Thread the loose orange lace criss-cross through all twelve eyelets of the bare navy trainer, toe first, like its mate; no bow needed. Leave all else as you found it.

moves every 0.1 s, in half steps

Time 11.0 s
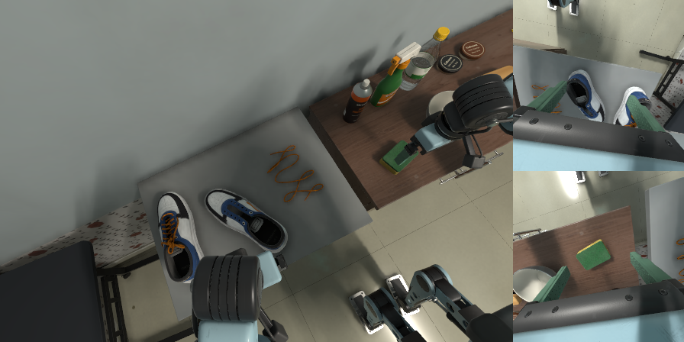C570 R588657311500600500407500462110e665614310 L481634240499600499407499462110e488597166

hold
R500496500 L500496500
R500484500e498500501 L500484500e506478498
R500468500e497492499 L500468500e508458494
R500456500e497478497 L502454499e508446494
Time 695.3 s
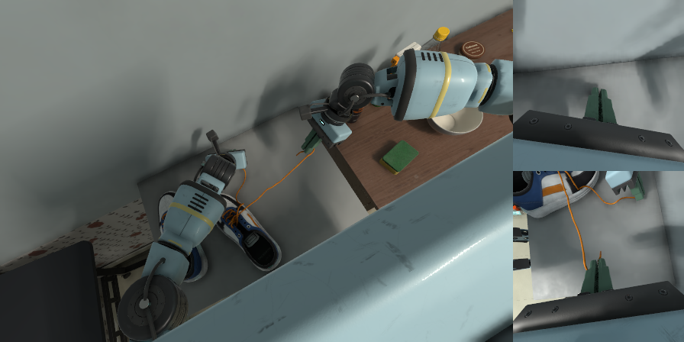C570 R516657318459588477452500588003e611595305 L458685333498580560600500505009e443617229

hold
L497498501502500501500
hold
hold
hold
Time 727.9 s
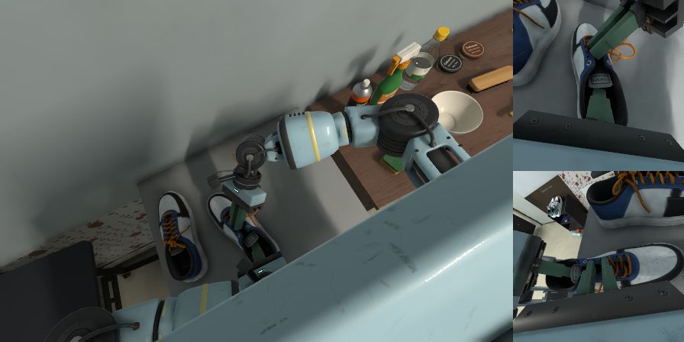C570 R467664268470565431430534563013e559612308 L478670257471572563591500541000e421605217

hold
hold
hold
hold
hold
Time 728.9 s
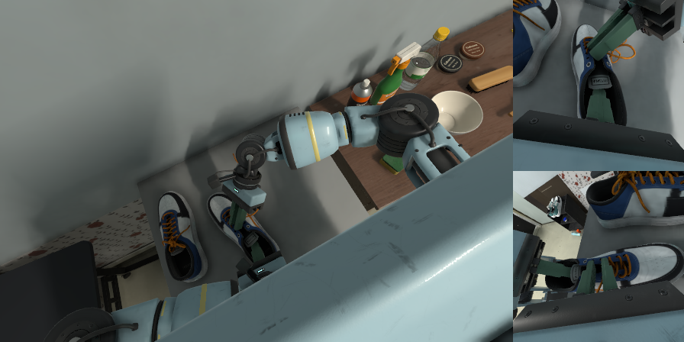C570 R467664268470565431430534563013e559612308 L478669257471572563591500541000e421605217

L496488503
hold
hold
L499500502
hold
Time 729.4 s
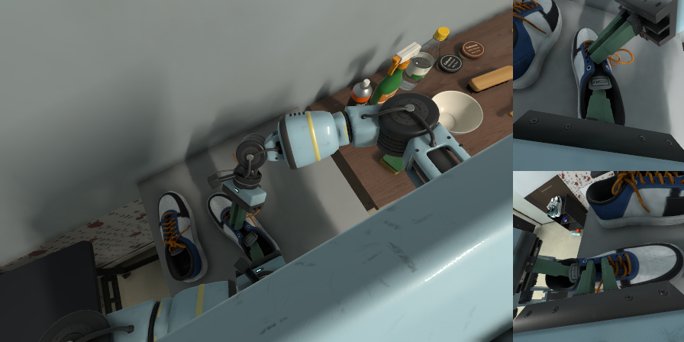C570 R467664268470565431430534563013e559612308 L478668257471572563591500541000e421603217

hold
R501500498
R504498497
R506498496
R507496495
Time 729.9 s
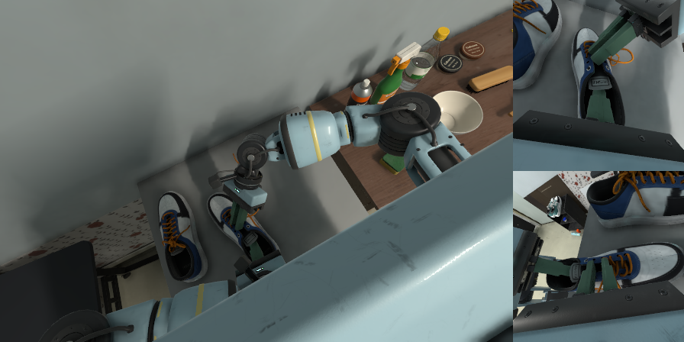C570 R467664268469566431430534563013e560612308 L478668258471572563591500541000e421603217

R506496492
R506496492
R505498494
R505498494
R504498497
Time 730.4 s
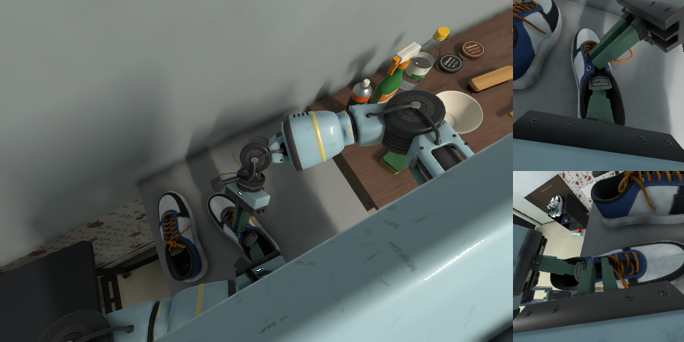C570 R469663266470566431430534563013e562612309 L477668258471572563591500541000e421603217

hold
hold
R500500500
R500498500
R498488504
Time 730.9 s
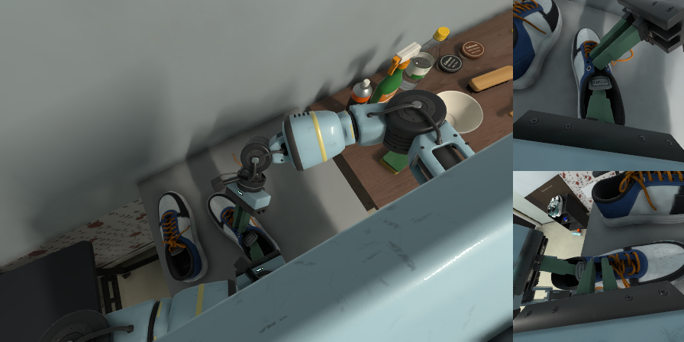C570 R469663266470566431430534563013e562611309 L477668258471572563591500541000e421603217

R495478509502498501503
R495480513510494498500
R498490517519490494500
R502496521525486490500
R504498527528484490500
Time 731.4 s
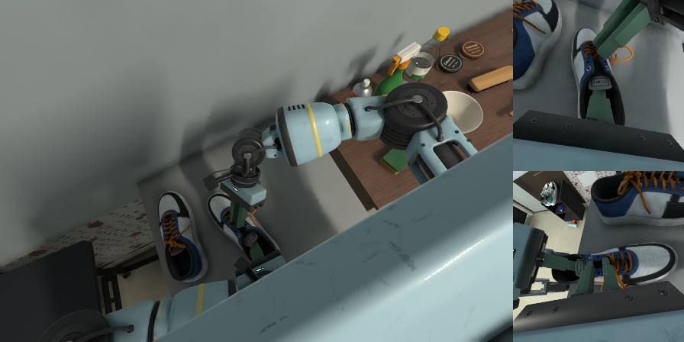C570 R469659270476574437427529562016e558605308 L478668258471572563591500541000e421603217

R508500533528484490500
R509502534527484491500
R507502522517490493500
hold
R499500502
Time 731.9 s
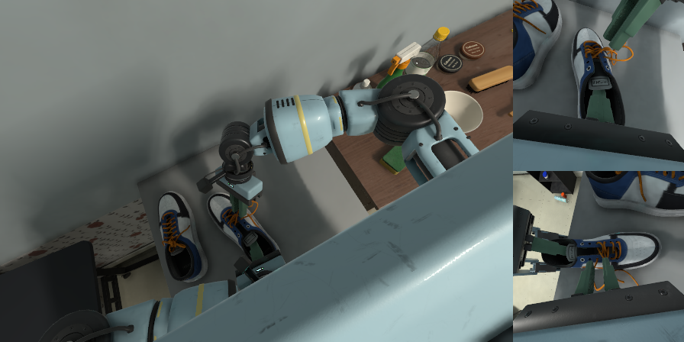C570 R470659276488586450423523559016e553599307 L477668258471572563591500541000e421603217

hold
R501500498500502500497
R506504496500514500500
R512506495502528501500
R513508496503536499500e537484510
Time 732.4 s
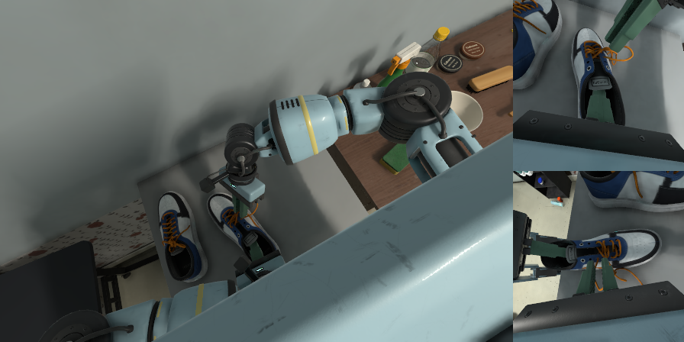C570 R471660276483586452429523567013e557598308 L477668258471572563591500541000e421603217

R511510497501536498500e532482508
R506512496500532500500
R506512496500526500500
R505514496501516498500
R504514497
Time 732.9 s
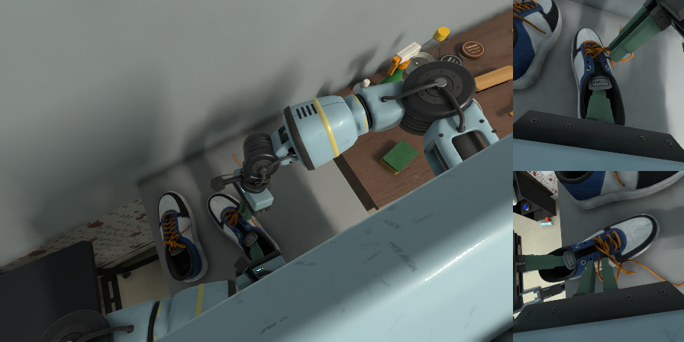C570 R473663275472587459448523583013e563595310 L478668258471572563591500541000e421603217

R501510498
hold
hold
hold
R500500500500500500493
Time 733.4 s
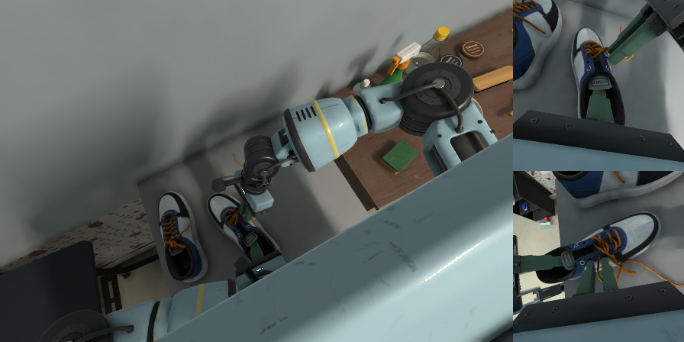C570 R474664274472587459449523583013e563596310 L477668258471572563591500541000e421603217

hold
hold
hold
hold
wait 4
L501506498
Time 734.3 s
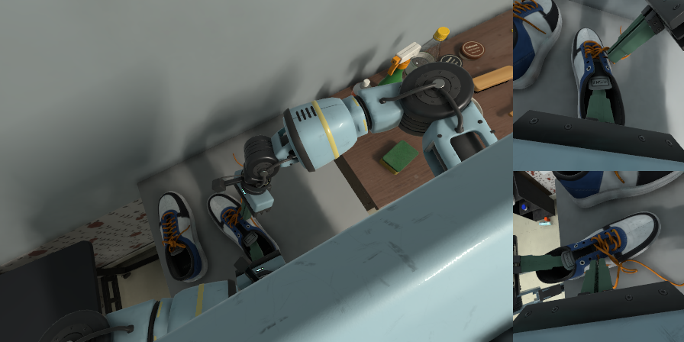C570 R474664275472587459449523583003e563596310 L477668258471572563591500541000e421603217

R500500500499498502500 L504512497
R499500502499484502500 L504512497
R499500506497470501500
R497502505496464503500
R496502507496464503500
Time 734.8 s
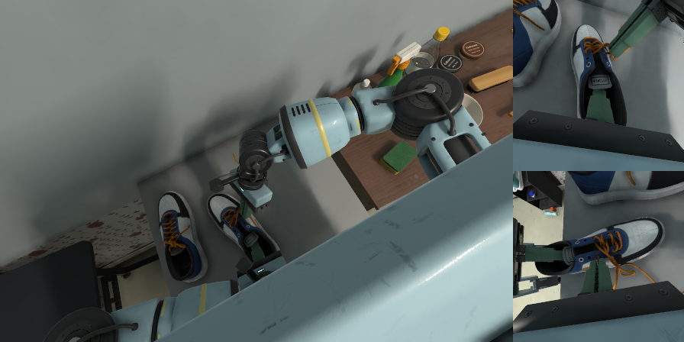C570 R474664275477586454437523574003e560599309 L478669257471572563591500541000e421605217

R497502505498462504500
R497500505498462504500
R495502504498462504500
R495502504498462504500
R495502502498464504500
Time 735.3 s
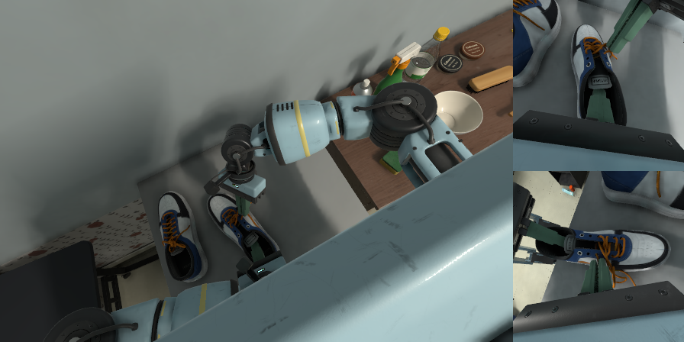C570 R472664277493584446413522545003e552604307 L478669257471572563591500541000e421605217

R495502502498464504500
R494502504500462504500
R494502504500462504500
R495502502497464505500
R493502501495466504500 L500498500
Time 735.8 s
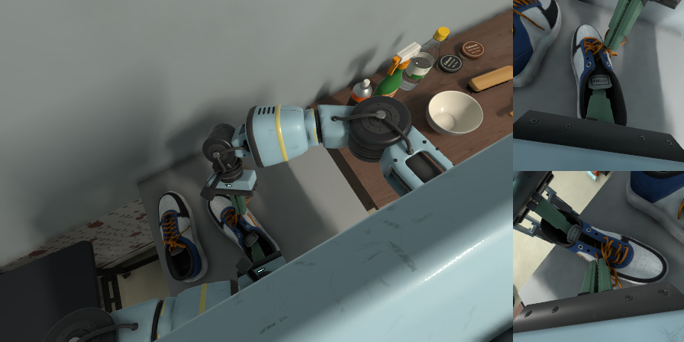C570 R471665278508583445402518512003e542606302 L478669257471572563591500541000e421605217

R496502500496478503500 L499492502
Re491494495 L496486503
L496490503
hold
hold
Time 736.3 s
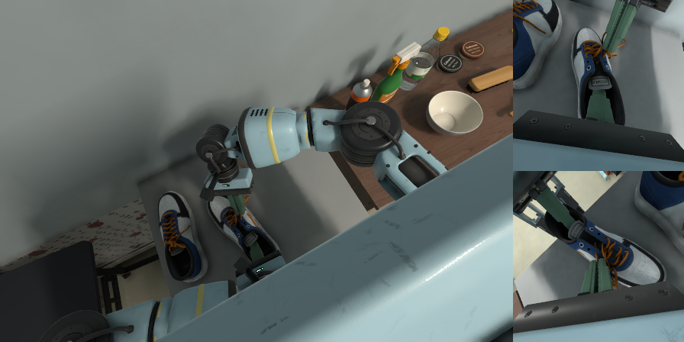C570 R470665277513582445401517502003e539606301 L478668257471572563591501541000e421603217

hold
hold
R499500497
hold
L499498502
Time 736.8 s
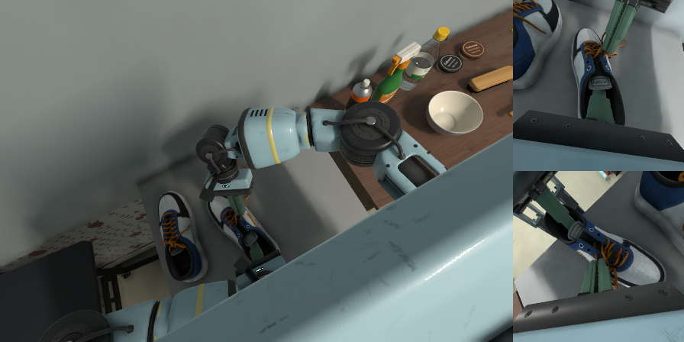C570 R470665277513582445401517502003e539606301 L477668257471572563591500541000e421603217

R501502498 L499494502
hold
R500500500
hold
hold
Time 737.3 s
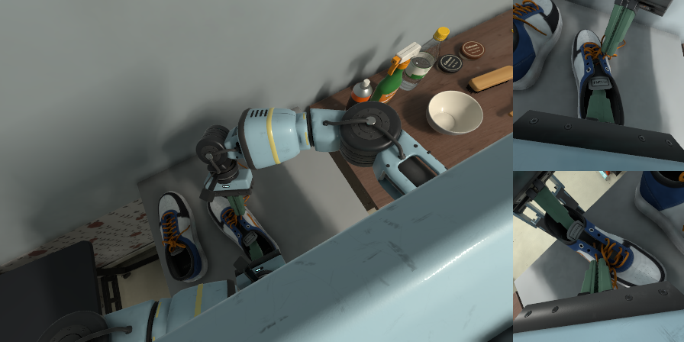C570 R470665277513582445401517502003e539606301 L477667258471572563591500541000e420603217

hold
R500500500500500500510
hold
hold
hold
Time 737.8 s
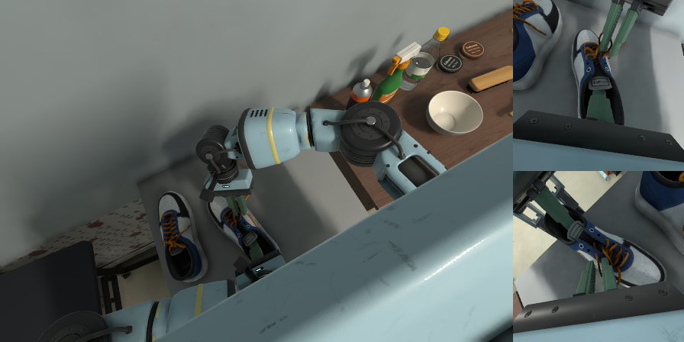C570 R470665277513582445401517502013e539606301 L477667258471572563591500541000e420603217

R500498500
R500486504
R498476508500502500500
R497478505496516500500
R496486498490530497500
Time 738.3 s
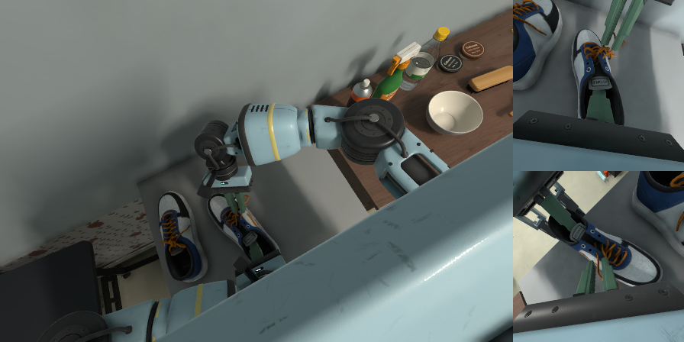C570 R470661278510582443402517507013e540604301 L477667258471572563591500541000e420603217

R497492492488536496500
R496494487488536498500
R497496485488536498500
R497496485486536497500
R497494485486536497500
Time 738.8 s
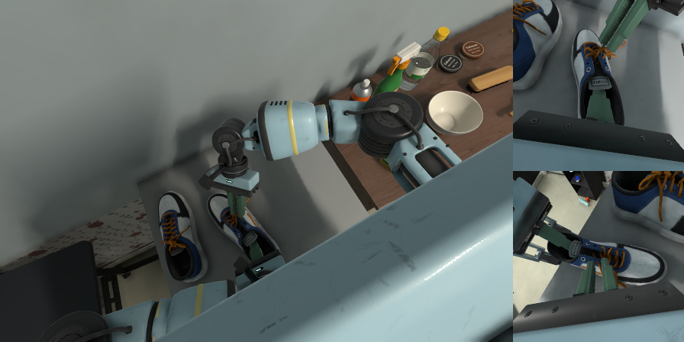C570 R469660275492575434410523536013e550607306 L477667258471572563591500541000e420603217

R497496485488536496500
R497496485488536496500e538500513
R497498485488536498500e539500511
R496498487488536498500
R496498487488532496500
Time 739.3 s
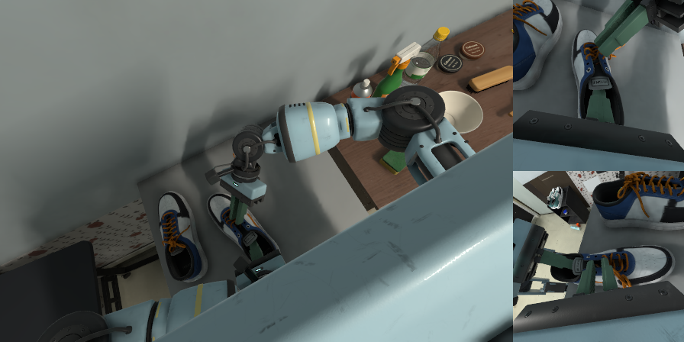C570 R468659271474568432425530559013e560608309 L477667258471572563591500541000e420603216

R497510485495518497500
R494516486
R496514491499500502500
hold
R500500500500500500500
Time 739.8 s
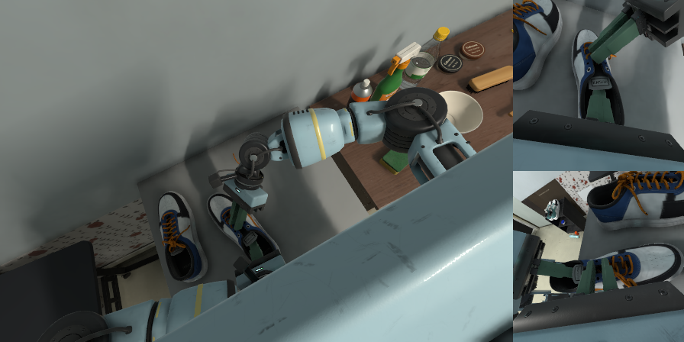C570 R467661268467566433432533566013e561610309 L477667258471572563591500541000e420603217

R500500500
hold
hold
R504500497
R506502492
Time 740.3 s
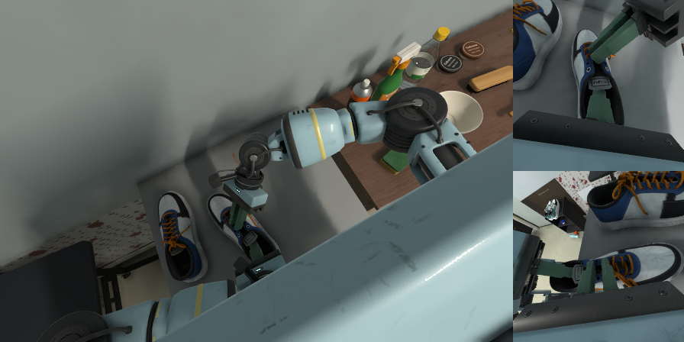C570 R467661268467566433432533566013e561610309 L477667258471572563591500541000e420603217

R505504494
R505506496
R501508498
R499508502
R498506504
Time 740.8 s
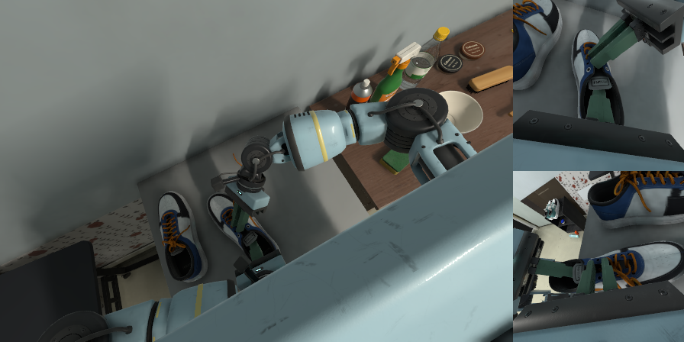C570 R468663267467566433433533566013e562611309 L477667258471572563591500541000e420603217

hold
hold
R499502502500500500496
hold
R499502502
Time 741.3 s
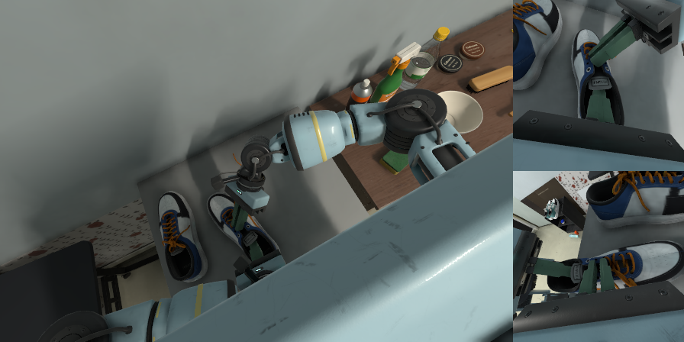C570 R468663267467566433433533566008e562611309 L477667258471572563591500541000e420603217

R499504502500500500492
hold
hold
hold
hold
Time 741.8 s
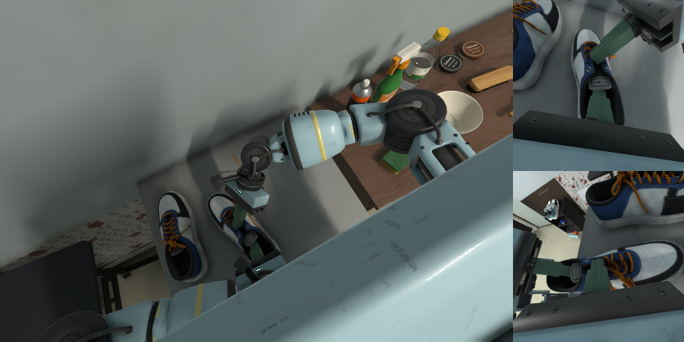C570 R468663268466566433432533566000e562611309 L477667258472572563591500541000e420603216

R499504497
hold
hold
hold
hold
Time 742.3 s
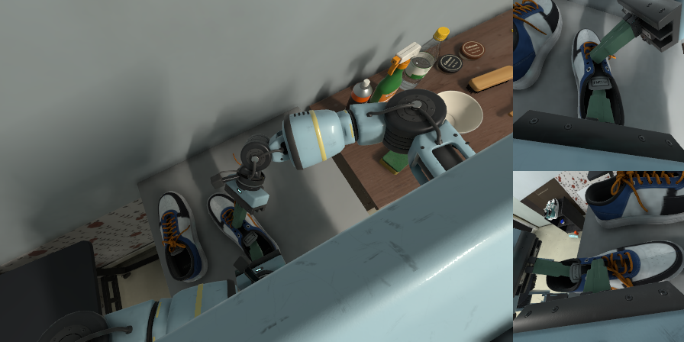C570 R468663268466566433433533566000e562611309 L477667258471572563591500541000e420603216

hold
R497500496
R496498495500500500513
R496496494
R498498495
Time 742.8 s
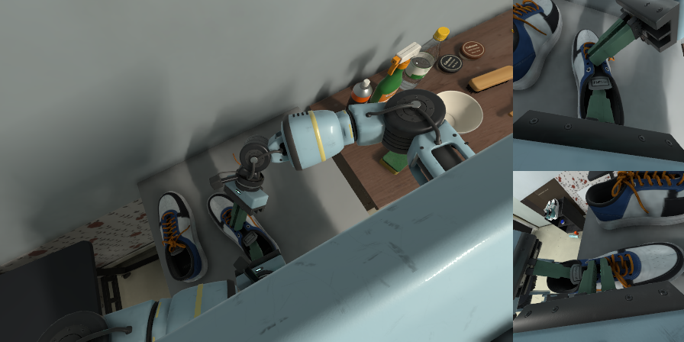C570 R467663267466566433433533566013e561611308 L477667258471572563591500541000e420603216

hold
R501502498
hold
hold
hold
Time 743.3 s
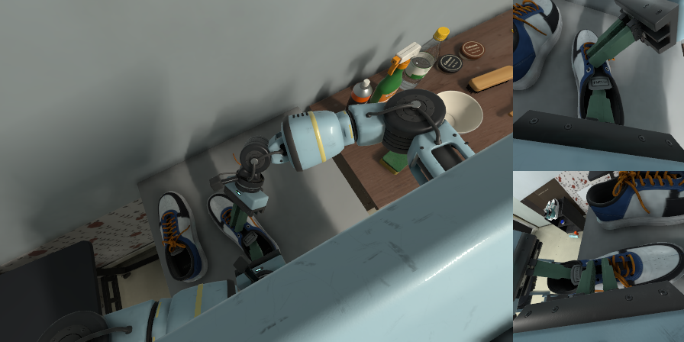C570 R467663267466566433433533566013e561611308 L477667258471572563591500541000e420603217

hold
hold
R502500501
R504500500
R505500498
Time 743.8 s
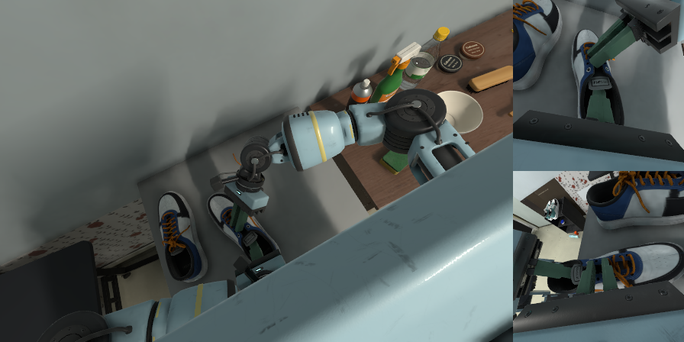C570 R468663267466566433433533566013e562611309 L477667258471572563591500541000e420603217

R506500496
R507498495
R507498495
R505498496
hold
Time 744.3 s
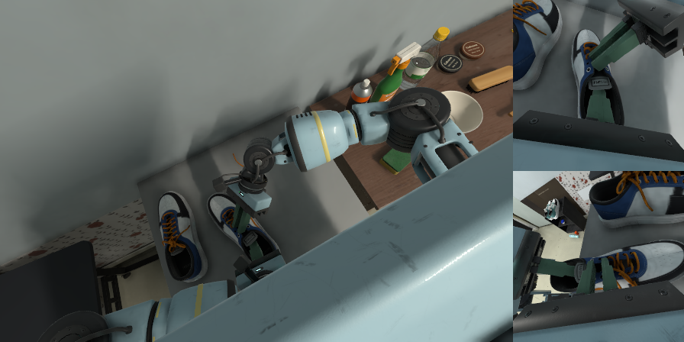C570 R469662266466566433433533566013e563610309 L477667258471572563591500541000e420603217

hold
hold
hold
hold
R500498500
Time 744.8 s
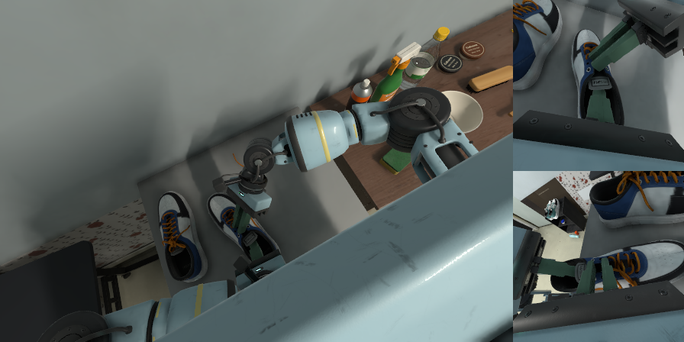C570 R469662266466566433433533566013e563610309 L477667258471572563591500541000e420603217

R500496500
R496494503
R495496506
R493500505
hold
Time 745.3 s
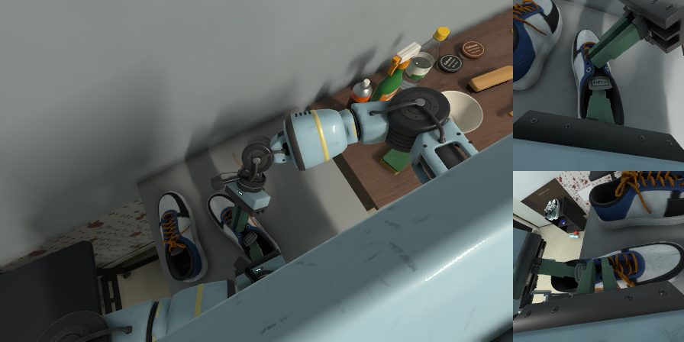C570 R468662267466566433432533566013e562610309 L477667258471572563591500541000e420603217

R499502502
hold
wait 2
R500502500
R500506500
R500508500
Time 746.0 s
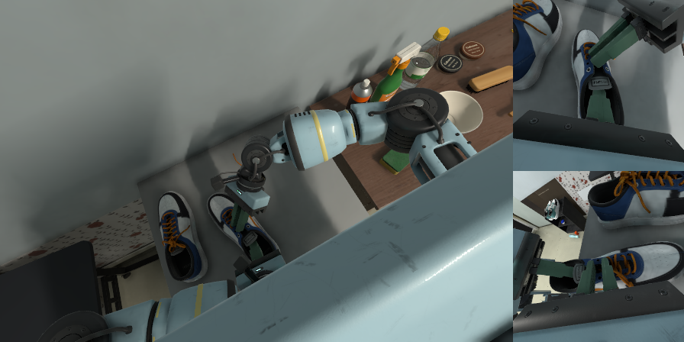C570 R468662267466566433433533566013e562611309 L477667258471572563591500541000e420603217

R499506502
R499506502
hold
R500504500
hold
